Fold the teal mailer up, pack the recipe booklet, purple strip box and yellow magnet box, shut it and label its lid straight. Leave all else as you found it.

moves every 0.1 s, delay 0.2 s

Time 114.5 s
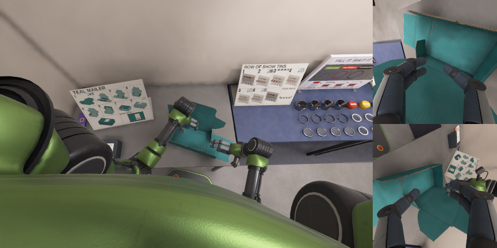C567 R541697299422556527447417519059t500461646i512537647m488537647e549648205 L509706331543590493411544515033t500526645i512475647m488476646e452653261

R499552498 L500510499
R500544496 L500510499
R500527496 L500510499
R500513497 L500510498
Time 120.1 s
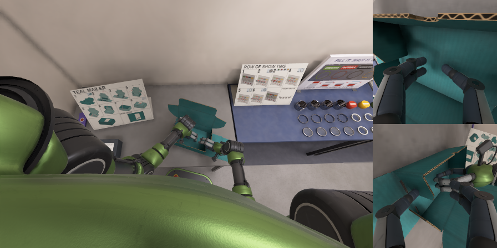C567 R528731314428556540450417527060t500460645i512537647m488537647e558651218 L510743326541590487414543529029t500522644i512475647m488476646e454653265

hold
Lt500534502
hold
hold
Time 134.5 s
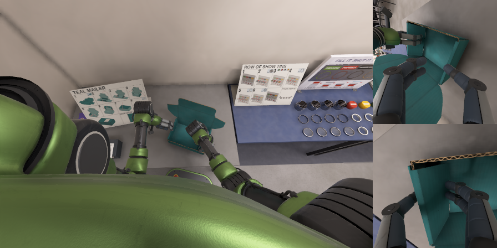C567 R530739314500600500406500534041t500470646i512528647m488528646e551651249 L475712332566574489427567513034t500526645i512475647m488475647e452652250

hold
L501500499
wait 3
R501501498t500503499i500498500m500499501
R502502498t500514496i500491498m500492499
R503502497t500516495i500488497m500489498
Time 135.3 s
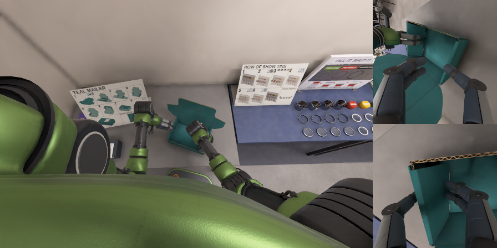C567 R529739314500600500406500534041t500470646i512528647m488528646e551651249 L475712332566574489427567513034t500526645i512475647m488475647e452652250

R504502497t500517495i500487497m500487497
R504501497t500513496i500487497m500487497
R503501497t500511497i500488497m500488497
R503501497t500511497i500487497m500488497
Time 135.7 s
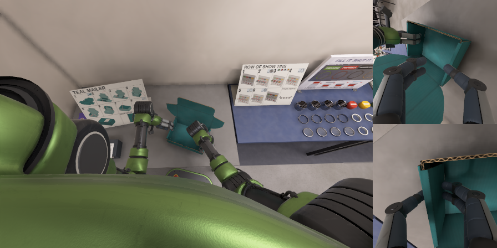C567 R530739313500600500406500534022t500482642i512521645m488521645e551651248 L475712332566574489427567513034t500526645i512475647m488475647e452652250

R503501497501500501500t500513496i500487496m500487496
R504501498502500504500t500514495i500487496m500487496
R504501498502500507500t500515494i500486495m500486495
R504501497503500509500t500516494i500485495m500485495
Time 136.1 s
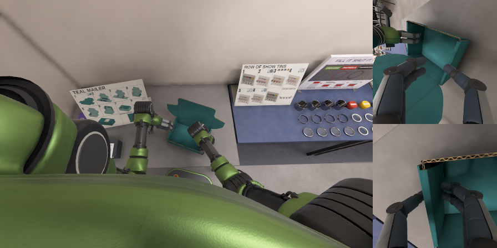C567 R531740312499600501406499534019t500483643i512519646m488519645e552652247 L475712332566574489427567513034t500526645i512475647m488475647e452652250

R504501497504500510500i500484495m500484495
R504501497504500511500t500516494i500483494m500483494
R504501498504500511500t500516494i500481493m500481493
R503501498504500511500t500516494i500479492m500479492
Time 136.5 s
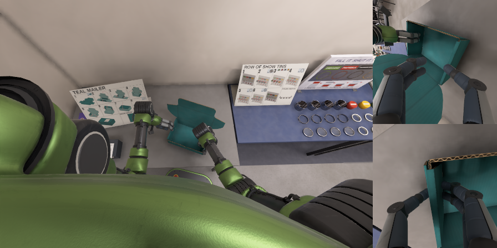C567 R532740312488599504407488534017t500485642i512519646m488519646e555652242 L475712332566574489427567513034t500526645i512475647m488475647e452652250

R503500498504500511500t500516494i500479492m500479492
R503500498504500511500t500516493i500480492m500480492
R503500498504500510500t500515493i500484493m500483493
R502499499503500507500
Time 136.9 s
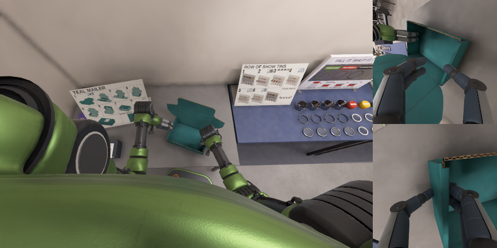C567 R533740312475597508409474533003t500491641i512511645m488511644e558653237 L475712332566574489427567513034t500526645i512475647m488475647e451652250

Rt500517492i500482492m500482492
Rt500517492i500481491m500480491
R499500499
R499500499499500495500t500518491i500479490m500479489
